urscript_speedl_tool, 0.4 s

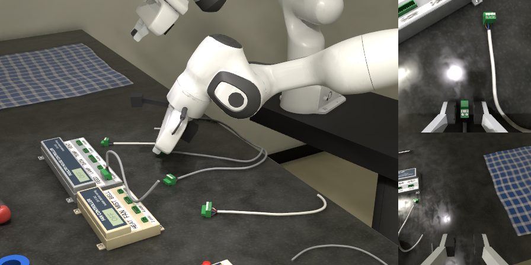R -163 397 1464, -68 71 -19, -26 0 97, 22. L -98 574 1191, -53 85 5, 8 0 100, 21. Camera 598, -1 42 91, 100 2 0

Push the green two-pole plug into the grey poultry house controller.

speedl(in_tool([0.000, 0.000, 0.000, 0.00, 0.00, 0.00]), a=5) # right
rq_move(184) # right
speedl(in_tool([0.002, 0.000, 0.006, 0.00, 0.00, 0.00]), a=5) # left
rq_move(254) # left
